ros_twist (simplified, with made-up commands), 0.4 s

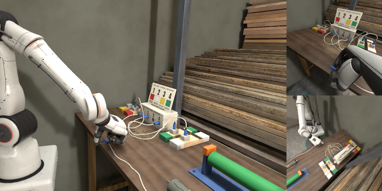R 403 44 10, -17 38 -91, 91 40 0, 13, tips 24 42 154, 25 91 156, 9 61 103, -14 57 92, -30 56 83. Base. Camera 266 -809 443, 33 91 -24, 94 -33 5

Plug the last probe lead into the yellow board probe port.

twist: {linear: {x: 0.011, y: 0.008, z: -0.018}, angular: {x: 0.00, y: 0.01, z: 0.04}}
gripper: {position: 0.012}
thumb: {thumb_x: 0.000, thumb_y: -0.006, thumb_z: 0.004}
index: {index_x: -0.001, index_y: 0.004, index_z: 0.004}
middle: {middle_x: -0.002, middle_y: 0.000, middle_z: 0.012}
ring: {ring_x: 0.000, ring_y: 0.000, ring_z: 0.010}
little: {little_x: 0.000, little_y: -0.002, little_z: 0.010}
cmd_vel: {linear: {x: 0.000, y: 0.000}, angular: {z: 0.000}}
